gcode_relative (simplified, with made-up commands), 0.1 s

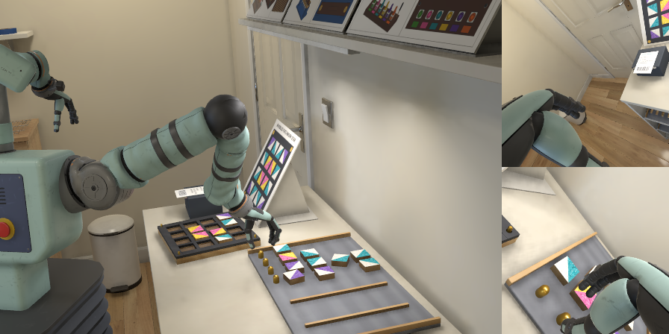R 325 -505 69, 0 -1 -100, 59 -81 1, 40, tips 13 13 104, 18 66 105, 3 66 105. L 401 55 379, -1 0 -100, -100 0 1, 81, tips 13 10 103, 18 -89 104, 3 -90 105. Base. Camera -1067 -867 717, 92 25 -29, 24 -97 -8

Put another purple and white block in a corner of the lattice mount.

T1 G91 G1 X-18.1 Y-20.1 Z-3.9 A0.2 B0.1 C0.2 S40.2
T2 G91 G1 X0.5 Y0.3 Z-0.2
